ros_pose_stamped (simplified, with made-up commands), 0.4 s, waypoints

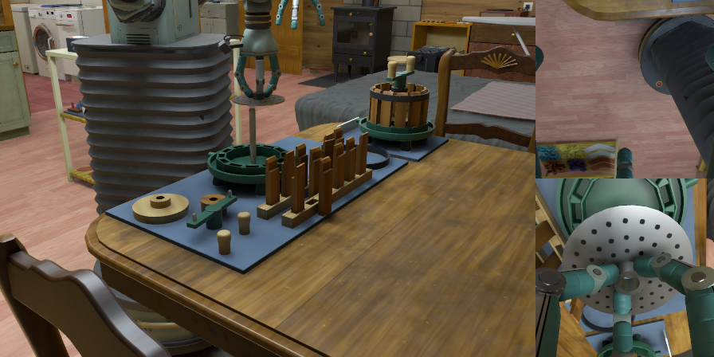R 399 -321 929, -1 4 -100, -29 96 4, 19, tips 0 -14 143, 18 7 145, -18 7 145. L 413 197 1044, 0 0 -100, 0 -100 0, 142, tips 0 82 147, 71 -41 147, -71 -41 147. Base. Camera 664 -1477 1186, -19 91 -37, 98 20 -1
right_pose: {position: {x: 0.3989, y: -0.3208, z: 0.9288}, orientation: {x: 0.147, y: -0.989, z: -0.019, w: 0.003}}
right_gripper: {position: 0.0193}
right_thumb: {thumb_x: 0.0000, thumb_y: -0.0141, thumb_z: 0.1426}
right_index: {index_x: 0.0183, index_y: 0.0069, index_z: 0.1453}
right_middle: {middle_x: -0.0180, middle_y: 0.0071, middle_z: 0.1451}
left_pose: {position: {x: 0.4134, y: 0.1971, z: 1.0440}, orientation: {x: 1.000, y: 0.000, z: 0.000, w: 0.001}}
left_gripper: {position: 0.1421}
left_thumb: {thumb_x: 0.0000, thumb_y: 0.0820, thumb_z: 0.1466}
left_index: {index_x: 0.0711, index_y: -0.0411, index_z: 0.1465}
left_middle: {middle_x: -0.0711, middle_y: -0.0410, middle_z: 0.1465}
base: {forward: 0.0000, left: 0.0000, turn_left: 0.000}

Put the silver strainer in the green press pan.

right_pose: {position: {x: 0.3880, y: -0.3390, z: 0.8310}, orientation: {x: 0.147, y: -0.974, z: -0.171, w: 0.025}}
right_gripper: {position: 0.0046}
right_thumb: {thumb_x: 0.0000, thumb_y: -0.0093, thumb_z: 0.1408}
right_index: {index_x: -0.0007, index_y: 0.0029, index_z: 0.1363}
right_middle: {middle_x: 0.0009, middle_y: 0.0021, middle_z: 0.1361}
left_pose: {position: {x: 0.4134, y: 0.1972, z: 1.0440}, orientation: {x: 1.000, y: 0.000, z: -0.001, w: 0.000}}
